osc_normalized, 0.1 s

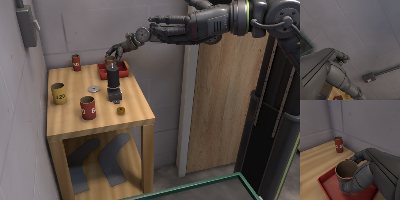R 331 -594 922, 64 13 -76, 19 -98 0, 45, tips 12 11 104, 20 68 105, 5 68 105, -8 36 47, -19 35 43. L 477 57 1325, 17 -98 2, -95 -16 28, 81, tips 13 10 103, 18 -89 104, 3 -89 105, -11 -90 102, -24 -88 86. Base. Camera 811 509 1474, -45 -71 -54, -85 53 0

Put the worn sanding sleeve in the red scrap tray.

[-0.001, 0.001, -0.005, 0.000, 0.000, 0.000, 0.26, 0.000, 0.000, 0.000, 0.000, 0.000, 0.000, 0.000, 0.000, 0.000, 0.000, 0.000, 0.000, 0.000, 0.000, 0.000, 0.000, 0.000, 0.000, 0.000, 0.000, 0.000, -1.00, 0.000, 0.000, 0.000, 0.000, 0.000, 0.000, 0.000, 0.000, 0.000, 0.000, 0.000, 0.000, 0.000, 0.000, 0.000, 0.000, 0.000, 0.000]
